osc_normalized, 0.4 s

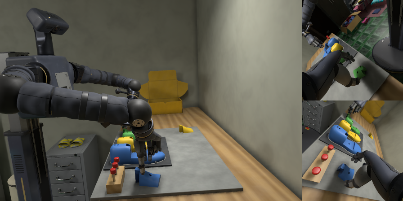R 518 -337 76, 1 0 -100, 8 100 0, 71, tips 15 4 125, 24 90 125, 7 90 125, -10 40 66, -21 39 59. L 373 140 76, 0 0 -100, 25 97 0, 57, tips 15 -11 125, 24 -83 126, 6 -83 126, -10 -40 66, -22 -39 59. Camera 608 -1006 402, -8 98 -17, 100 7 -6

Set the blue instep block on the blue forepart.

[-0.004, 0.005, -0.223, 0.000, 0.000, 0.000, -0.49, 0.000, 0.000, 0.000, 0.000, 0.000, 0.000, 0.000, 0.000, 0.000, 0.000, 0.000, 0.000, 0.000, 0.000, 0.000, -0.001, 0.000, -0.055, 0.000, 0.000, 0.000, -0.20, 0.000, 0.000, 0.000, 0.000, 0.000, 0.000, 0.000, 0.000, 0.000, 0.000, 0.000, 0.000, 0.000, 0.000, 0.000]
